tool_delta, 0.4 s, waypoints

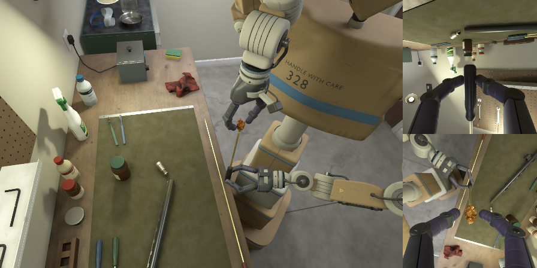R 123 456 369, 2 100 -3, -88 0 -48, 30, tips 0 -24 146, 0 23 147. L 135 753 357, -96 25 15, -15 0 -99, 13, tips 0 15 145, 0 -14 146. Camera 918, 4 81 58, 100 -5 0

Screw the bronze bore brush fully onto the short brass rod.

R501500500500500496498t500502500i500498500 L500500500500500500487t500474486i500540474
